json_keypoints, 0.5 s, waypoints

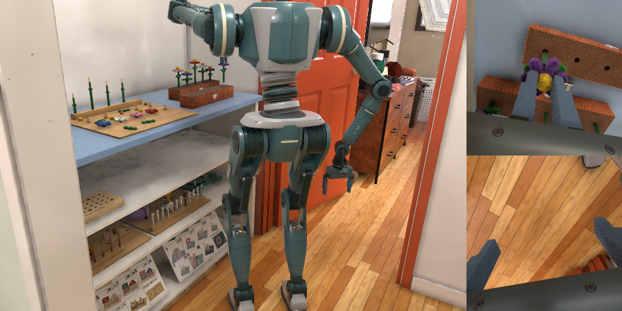R 106 -340 502, 0 0 -100, -1 100 0, 110. L 538 115 1042, 1 -1 -100, -73 68 -2, 17. Base. Camera -1374 455 1283, 92 -19 -36, -20 -98 1
{"right": {"points": [105.8, -339.7, 621.8, 107.0, -405.0, 502.0, 105.8, -275.0, 501.6]}, "left": {"points": [536.6, 115.7, 1162.2, 524.6, 127.1, 1041.9, 551.6, 102.0, 1042.5]}, "base": [0.0, 0.0, 0.000]}

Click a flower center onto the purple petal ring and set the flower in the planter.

{"left": {"points": [537.1, 116.6, 1140.1, 531.1, 122.2, 1019.9, 545.9, 108.4, 1020.3]}, "base": [0.0, 0.1, 0.000]}
